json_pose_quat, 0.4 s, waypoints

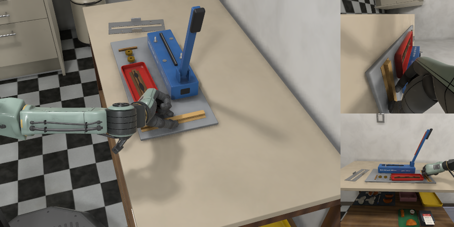R 517 29 26, 77 0 -64, 1 100 2, 11, tips 19 35 148, 20 78 150, 8 53 90, -13 48 79. Camera 263 -754 838, 22 69 -69, 95 -31 -1
{"arm": {"position": [0.517, 0.029, 0.026], "rotation": [0.422, 0.007, 0.906, 0.006], "gripper": 0.011, "thumb": [0.019, 0.035, 0.148], "index": [0.020, 0.078, 0.150], "middle": [0.008, 0.053, 0.090], "ring": [-0.013, 0.048, 0.079]}}

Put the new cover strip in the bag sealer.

{"arm": {"position": [0.518, 0.029, 0.024], "rotation": [0.421, 0.006, 0.907, 0.005], "gripper": 0.000, "thumb": [0.019, 0.043, 0.149], "index": [0.021, 0.068, 0.150]}}
